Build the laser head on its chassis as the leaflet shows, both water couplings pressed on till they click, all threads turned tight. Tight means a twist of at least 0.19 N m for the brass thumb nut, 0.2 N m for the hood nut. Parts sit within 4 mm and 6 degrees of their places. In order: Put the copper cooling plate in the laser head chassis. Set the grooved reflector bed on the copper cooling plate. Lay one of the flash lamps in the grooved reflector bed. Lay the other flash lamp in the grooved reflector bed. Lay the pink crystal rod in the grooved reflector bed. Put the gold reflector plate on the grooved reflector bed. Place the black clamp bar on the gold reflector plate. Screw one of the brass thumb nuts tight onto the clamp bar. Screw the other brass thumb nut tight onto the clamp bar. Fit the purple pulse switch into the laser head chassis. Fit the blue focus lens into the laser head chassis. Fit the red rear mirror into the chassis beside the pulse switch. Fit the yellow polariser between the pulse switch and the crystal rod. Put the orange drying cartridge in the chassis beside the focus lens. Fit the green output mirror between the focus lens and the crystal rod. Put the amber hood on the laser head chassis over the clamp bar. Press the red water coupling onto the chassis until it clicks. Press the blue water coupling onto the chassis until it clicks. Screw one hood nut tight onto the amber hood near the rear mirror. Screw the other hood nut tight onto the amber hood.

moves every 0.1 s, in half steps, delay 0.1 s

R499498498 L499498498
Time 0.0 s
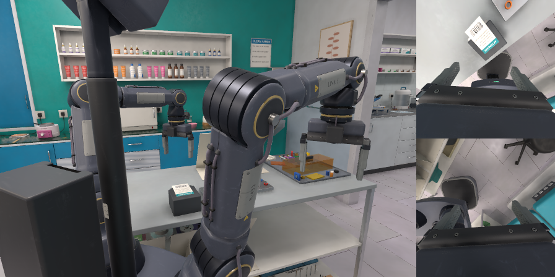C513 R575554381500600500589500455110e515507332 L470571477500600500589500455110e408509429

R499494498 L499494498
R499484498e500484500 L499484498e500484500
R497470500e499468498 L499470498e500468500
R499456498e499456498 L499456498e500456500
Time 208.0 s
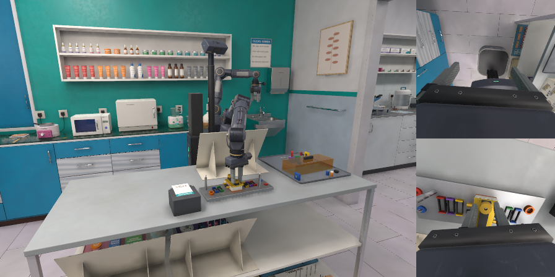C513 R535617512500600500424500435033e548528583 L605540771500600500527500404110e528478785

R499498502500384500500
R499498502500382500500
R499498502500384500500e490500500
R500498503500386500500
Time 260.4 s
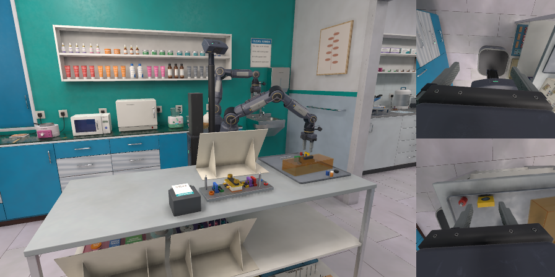C513 R678622649500600500532500405052e613519639 L605541771500600500527500404110e527478785

R497526500
R498520499
hold
hold
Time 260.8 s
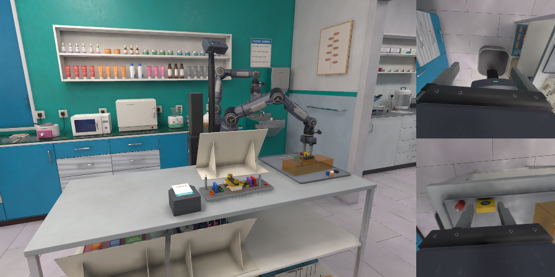C513 R678627649500600500532500405050e615522639 L605541771500600500527500404110e527478785

R499498502
R499498502500500500485
hold
R497498500
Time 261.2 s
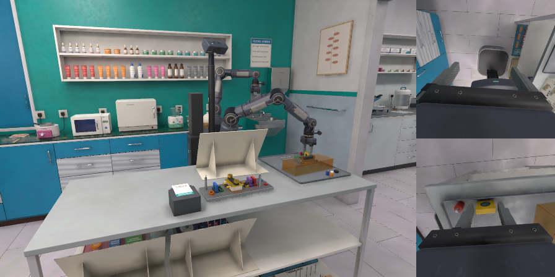C513 R678627649500600500532500405050e615522639 L605541771500600500527500404110e527478785

hold
hold
hold
R497498500500500500494
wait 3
R497472500
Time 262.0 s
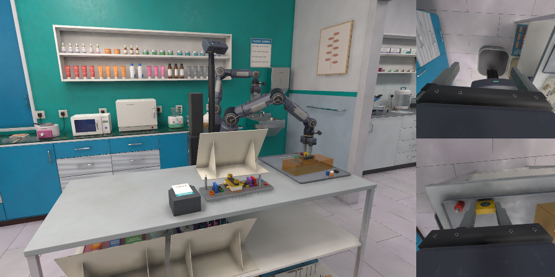C513 R678627649500600500532500405039e615522639 L605541771500600500527500404110e527478785

R495442496
R483416482e466450482
R465410464e452440471
R446422442e440438463
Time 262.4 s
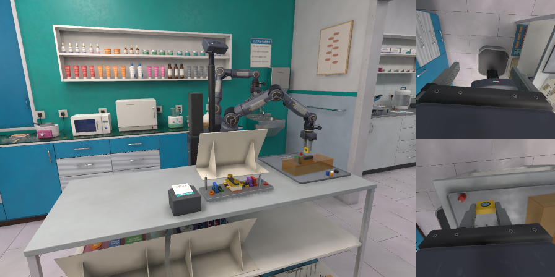C513 R674613645501600500532500405039e608512636 L605541771500600500527500404110e527478785

R432442427
R424466418
R421480416
R419490415
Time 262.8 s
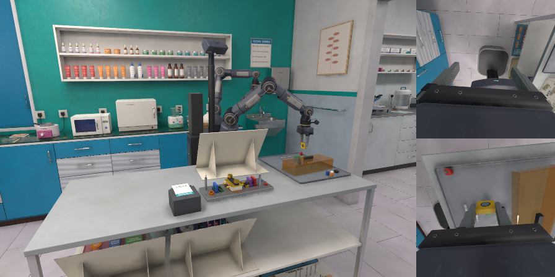C513 R660605629500600500532500405039e594501627 L605540771500600500527500404110e527478785

R419494417
R416496415
R416496415
R417494418
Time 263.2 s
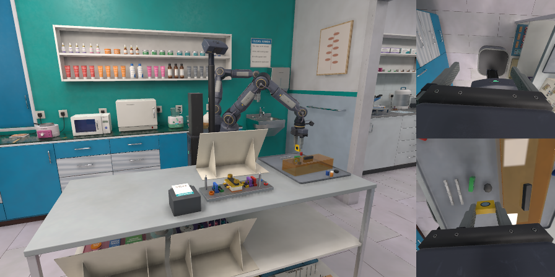C513 R643604612500600500532500405039e583496622 L605540771500600500527500404110e528478785

R417494418
R414496418
R415496419500498500500
R414496421
